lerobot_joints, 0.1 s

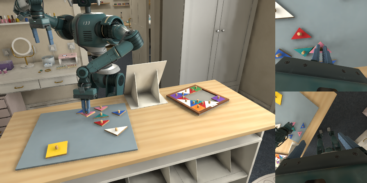R joints 119 10 -91 83 -62 97 -105, 416 17 405, 0 0 -100, 0 -100 0, 110. L joints 90 57 -118 104 -111 60 79, 467 309 70, 21 9 -97, 40 -92 0, 11. Torso joints 482. Base. Camera 1074 1006 613, -76 -47 -45, -51 86 -4
{"right_j1.pos": 118.5, "right_j2.pos": 10.1, "right_j3.pos": -90.6, "right_j4.pos": 83.2, "right_j5.pos": -62.5, "right_j6.pos": 97.4, "right_j7.pos": -105.2, "right_grip.pos": 100, "left_j1.pos": 90.3, "left_j2.pos": 57.1, "left_j3.pos": -117.6, "left_j4.pos": 104.4, "left_j5.pos": -111.4, "left_j6.pos": 60.2, "left_j7.pos": 79.3, "left_grip.pos": 10, "t1.pos": 482.4, "forward.pos": 0.0, "left.pos": 0.0, "turn_left.pos": 0.0}

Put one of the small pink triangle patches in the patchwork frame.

{"right_j1.pos": 118.6, "right_j2.pos": 10.1, "right_j3.pos": -90.6, "right_j4.pos": 83.3, "right_j5.pos": -62.4, "right_j6.pos": 97.4, "right_j7.pos": -105.2, "right_grip.pos": 100, "left_j1.pos": 91.4, "left_j2.pos": 66.6, "left_j3.pos": -118.2, "left_j4.pos": 104.2, "left_j5.pos": -109.1, "left_j6.pos": 56.7, "left_j7.pos": 60.4, "left_grip.pos": 0, "t1.pos": 482.4, "forward.pos": -0.2, "left.pos": -0.1, "turn_left.pos": 0.0}
